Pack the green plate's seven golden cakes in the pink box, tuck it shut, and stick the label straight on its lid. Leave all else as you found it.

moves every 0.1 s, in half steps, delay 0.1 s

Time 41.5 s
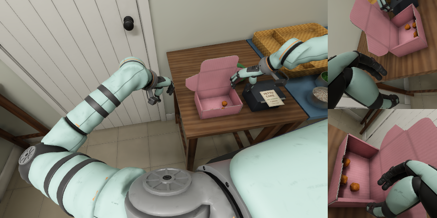C553 R569623365499600502410498543036t513515604i517564605m504563605e661560344 L490615351494600506426500432040t512487604i518435605m504434605e429580277

R578456532499470504500
R563468553499472504500
R545482573500472502500
R523500585500474502500
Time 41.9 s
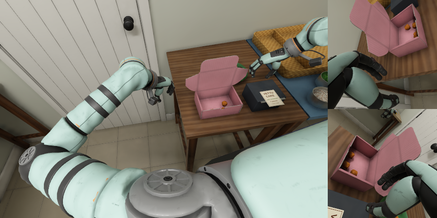C553 R586613372496600501402496521036t513515604i517564605m504564605e670548333 L490615351494600506426500432040t512487604i518435605m504434605e429580277

R504514593502480502500
R490528594504484499500e444546560
R485540591506484497500
R485554580507482495500
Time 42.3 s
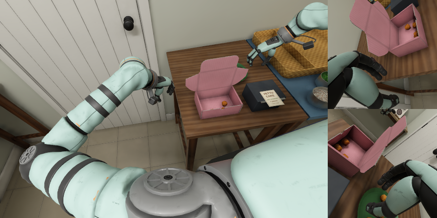C553 R588617393494600501400494504036t513515604i517564605m504564605e662556343 L490615351494600506426500432040t512487604i518435605m504434605e429580277

R487566568509482492500
R493560548509484494500
R498546529509486494500
R498526511
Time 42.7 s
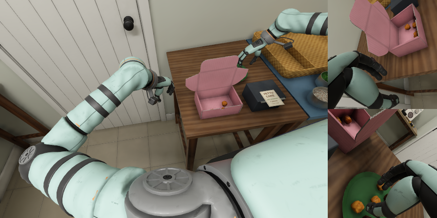C553 R586630408497600505401498490036t513515604i517564605m504564605e649568352 L490615351494600506426500432040t512487604i518435605m504434605e430580277

hold
hold
hold
R500514500
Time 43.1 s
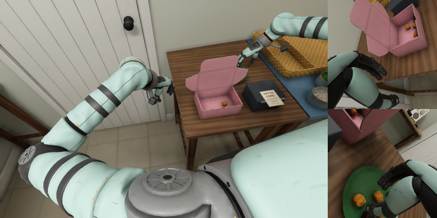C553 R586633410499600507401500487036t513515604i517564605m504564605e646570353 L490615351494600506426500432040t512487604i518435605m504434605e429580277

R500530500
R500536500
R500536500
R500534498
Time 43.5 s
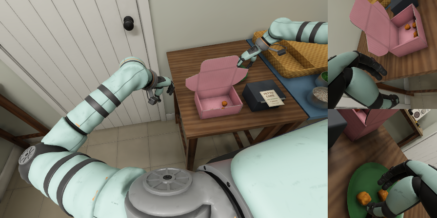C553 R586639411499600507401500487036t513515604i517564605m504564605e644574353 L490615351494600506426500432040t512487604i518435605m504434605e430580277

R502526498
R499518496
R499512496e491502504
Re493498505
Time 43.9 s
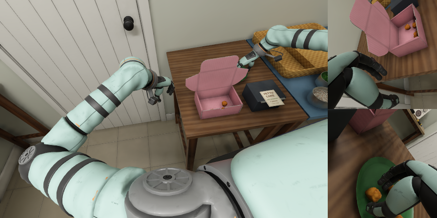C553 R586646411499600507401500487036t513515604i517564605m504564605e642578353 L490615351494600506426500432040t512487604i518435605m504434605e430580277

hold
R500498498
Rt500503501i500498501m500497500
R502496498t500508501i500493501m500491500
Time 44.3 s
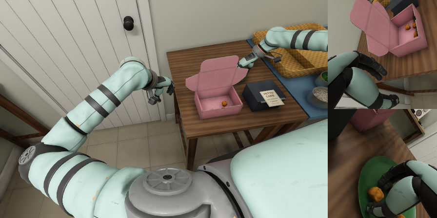C553 R586647411499600507401500487036t513515604i517564605m504563605e642578354 L490615351494600506426500432040t512487604i518435605m504434605e429580277

Rt500512500i500488500m500488500
Rt500503499i500496499m500499499
Rt500505499i500497499m500498499
Rt500505499i500498499
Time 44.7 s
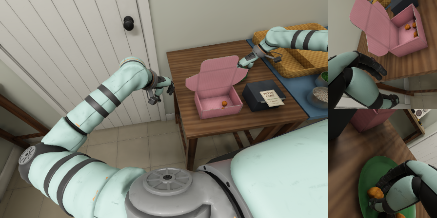C553 R586647411499600507401500487021t513522605i517556605m504556605e642578353 L490615351494600506426500432040t512487604i518435605m504434605e429580277

Rt500505499
R500488498
R500480498
R499468496
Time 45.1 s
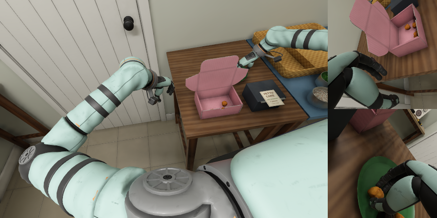C553 R586646411499600507401500487019t513524604i517556605m504555605e642577354 L490615351494600506426500432040t512487604i518435605m504434605e429580277

R500458498t500502500
R500460498
R502468498
R499480496
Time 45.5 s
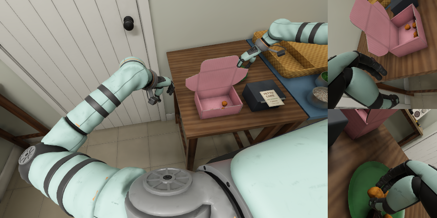C553 R586638411499600507401500487019t513524605i517556605m504555605e645573353 L490615351494600506426500432040t512487604i518435605m504434605e429580277

hold
hold
hold
R500480492500502500500
R501458484502506502500
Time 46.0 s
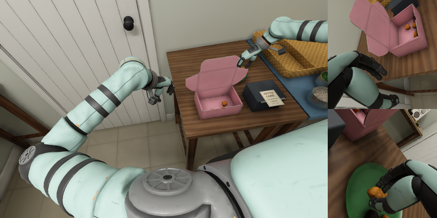C553 R586637411499600507401500487019t513524605i517556605m504555605e645572353 L490615351494600506426500432040t512487604i518435605m504434605e429580277

R502430471503510504500
R506412456503514504500
R510414437503516504500e558432464
R513426422501516504500
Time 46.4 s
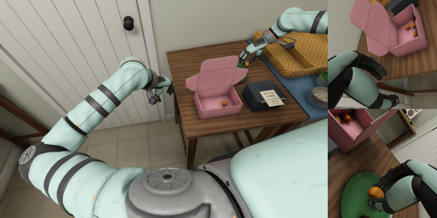C553 R587624405498600509400499495018t513524605i517556605m504555605e655563349 L490615351494600506426500432040t512487604i518435605m504434605e429580277

R511446408500518502500
R503466400500518500500t501503499
R481488402498516500500
R458504410496516501500
